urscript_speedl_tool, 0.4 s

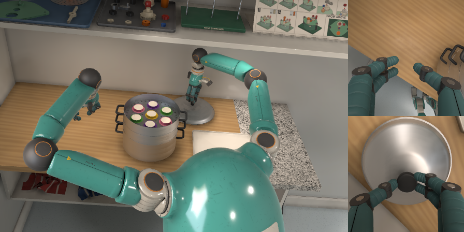R 199 1010 1467, 1 100 -1, -51 0 -86, 27, tips 0 -22 145, 12 22 146, -12 22 146. L -258 858 1081, -21 91 37, 87 0 49, 26, tips 0 22 146, 12 -21 147, -12 -21 147. Base. Camera 1097, 6 61 79, 100 -10 0

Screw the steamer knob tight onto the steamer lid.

speedl(in_tool([0.001, 0.000, 0.000, 0.00, 0.00, 1.94]), a=5) # right
rq_move(230) # right
set_thumb([0.000, 0.000, 0.000]) # right
set_index([0.000, 0.000, 0.000]) # right
set_middle([0.000, 0.000, 0.000]) # right
speedl(in_tool([0.000, 0.000, 0.000, 0.00, 0.00, 0.00]), a=5) # left
rq_move(202) # left
set_thumb([0.000, 0.000, 0.000]) # left
set_index([0.000, 0.000, 0.000]) # left
set_middle([0.000, 0.000, 0.000]) # left
set_base([0.000, 0.000, 0.000])
